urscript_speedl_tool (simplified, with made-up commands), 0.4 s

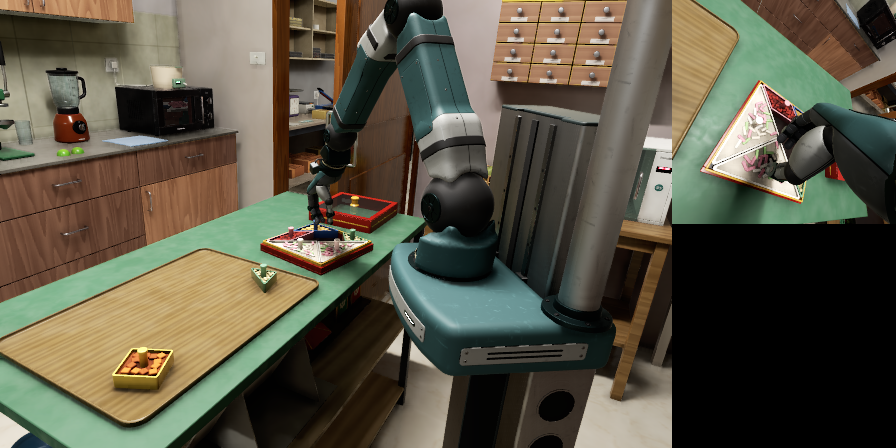R -15 400 1137, 21 96 -16, -57 25 78, 34, tips 15 22 124, 21 71 125, 4 71 125. Base. Camera 519, 1 34 94, 100 -4 0

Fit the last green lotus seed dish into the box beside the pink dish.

speedl(in_tool([0.163, -0.034, -0.004, 0.23, -0.24, -0.63]), a=5)
rq_move(165)
set_thumb([0.000, 0.000, 0.000])
set_index([0.000, 0.000, 0.000])
set_middle([0.000, 0.000, 0.000])
set_base([0.000, 0.000, 0.000])
